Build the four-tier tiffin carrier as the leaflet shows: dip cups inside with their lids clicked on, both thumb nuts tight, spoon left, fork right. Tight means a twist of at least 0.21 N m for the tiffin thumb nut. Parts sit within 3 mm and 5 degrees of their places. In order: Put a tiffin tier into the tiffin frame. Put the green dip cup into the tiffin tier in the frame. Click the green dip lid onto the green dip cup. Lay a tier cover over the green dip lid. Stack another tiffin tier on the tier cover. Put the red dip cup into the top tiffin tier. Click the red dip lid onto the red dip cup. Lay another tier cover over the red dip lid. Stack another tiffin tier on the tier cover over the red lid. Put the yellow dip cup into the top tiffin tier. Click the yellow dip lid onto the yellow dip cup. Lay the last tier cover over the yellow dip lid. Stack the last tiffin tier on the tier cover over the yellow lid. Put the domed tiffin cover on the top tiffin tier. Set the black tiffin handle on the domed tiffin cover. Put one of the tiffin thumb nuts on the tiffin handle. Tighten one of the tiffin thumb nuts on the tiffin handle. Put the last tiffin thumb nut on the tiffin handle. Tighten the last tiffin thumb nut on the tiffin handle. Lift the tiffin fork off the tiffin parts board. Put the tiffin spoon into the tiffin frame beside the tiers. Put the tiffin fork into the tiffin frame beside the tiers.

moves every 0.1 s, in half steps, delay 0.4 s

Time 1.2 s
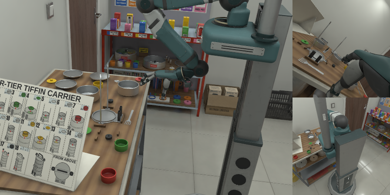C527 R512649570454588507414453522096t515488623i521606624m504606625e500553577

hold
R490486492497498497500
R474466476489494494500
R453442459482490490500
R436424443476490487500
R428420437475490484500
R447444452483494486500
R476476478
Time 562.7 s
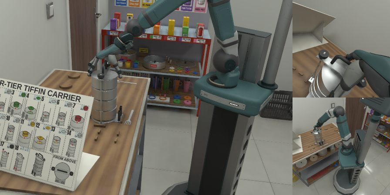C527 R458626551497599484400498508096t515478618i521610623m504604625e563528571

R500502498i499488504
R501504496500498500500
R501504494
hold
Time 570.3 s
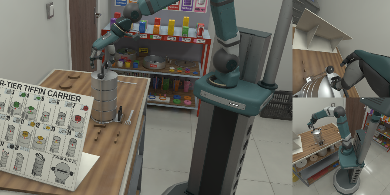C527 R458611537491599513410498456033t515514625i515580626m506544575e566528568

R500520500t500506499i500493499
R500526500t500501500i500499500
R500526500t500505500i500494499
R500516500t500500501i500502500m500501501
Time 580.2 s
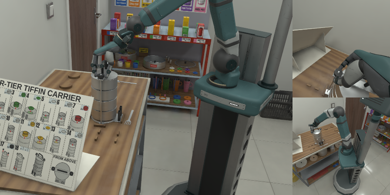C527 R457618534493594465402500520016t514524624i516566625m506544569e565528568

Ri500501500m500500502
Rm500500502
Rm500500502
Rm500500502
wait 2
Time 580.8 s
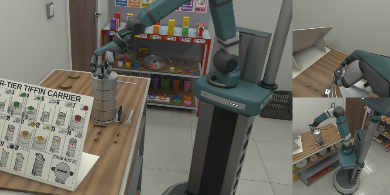C527 R457618534493594466402500520018t514523624i516570625m506543572e565528568

R501498496521474498500
R500498492544448497500
R498498489555430502500
R501500488556424508500
R504498489556420516500
R508500490556418524500
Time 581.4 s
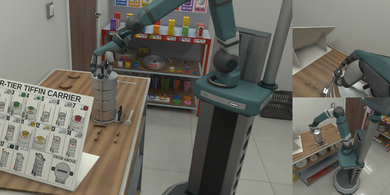C527 R458618534499598479400499502018t514523624i516570625m506543574e564528567

R510502490554420534500
R512504492550428542500t501504500i500495500
R511504494545438548500
R511506496539448549500t500504500
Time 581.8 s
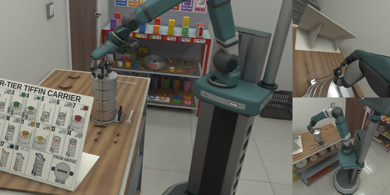C527 R458618534493599512411499455018t514523624i516570625m506543574e562529566

R509504498523470534500t500503500i499500500
R504502499509488514500i500495499
Rt501509498i502487497m500500498
R498500500497504495500t501516495i503480494m500500497
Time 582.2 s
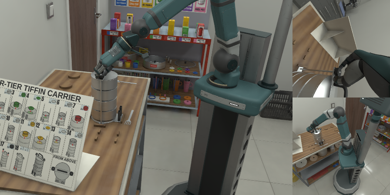C527 R458618533452582531444499417014t515526624i516567626m506543574e567527566

R494498501485520476500t502518494i503480493m500500497
R491496502470538459500t502519494i503480493m500500497
R489494504459556452500m500500497
R490494506453568453500m500500497
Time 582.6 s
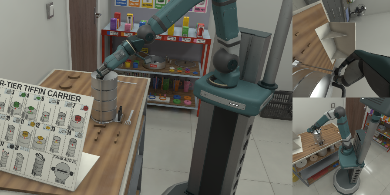C527 R459618533441574532451500413012t515527624i516566626m506543573e569527567

R490496508449576460500i502482494m500500497
R492498510446580468500t504516496i501484495m500500497
R497498512445582480500t504514496i501487496m500500497
R499500512443580488500t504508498i500493498m500500497
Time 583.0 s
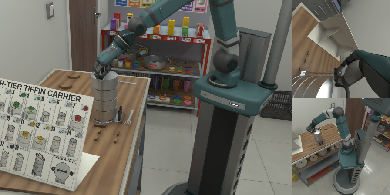C527 R458618533479595523423499436011t513528624i517564625m506544569e564528566

R501502513444574494500t504509498i501491498
R503502513449564501500t503508498i501492498
R502502509467540503500t500503500i500497500m500500501
Rt499499500i500501500
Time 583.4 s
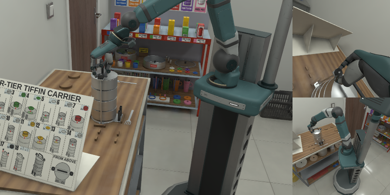C527 R458618533500600493402499482011t513528624i516564625m506544565e562529566

R500500502t499497500i500503500
Rt499496500
Ri500502500
Rt500498500i500502500m500500503
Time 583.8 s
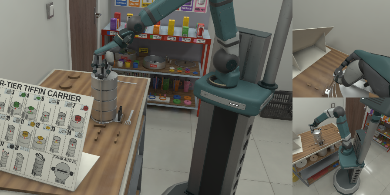C527 R458618534493594465402500520012t514528624i515565626m506544564e565528568

Rt501499500i500502500m500500506
R500500500504496499500m500500506
R499498496521474498500m500500502
R498498491541450499500t501500500m500500502
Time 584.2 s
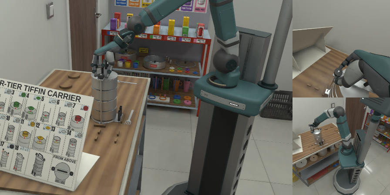C527 R458618534493594466402500520017t513524624i515568625m506544566e566528568

R496498489553432501500m500500502
R499500487556424508500
R504500489556420516500m500500502
R508502490556418524500m500500502
